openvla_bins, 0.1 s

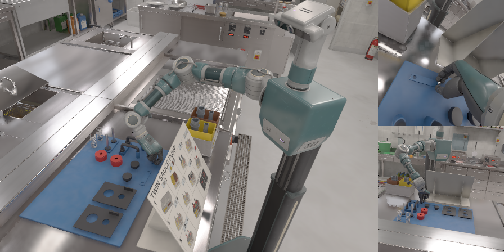R -163 158 1280, -8 82 57, 88 33 -34, 9, tips 15 36 124, 24 60 126, 7 62 125, -10 40 63, -21 39 57. Base. Camera 892, 8 -82 -57

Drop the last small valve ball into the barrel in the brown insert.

128 128 128 128 128 128 0 128 128 128 128 128 128 128 128 128 128 128 128 128 128 128 128 128 128
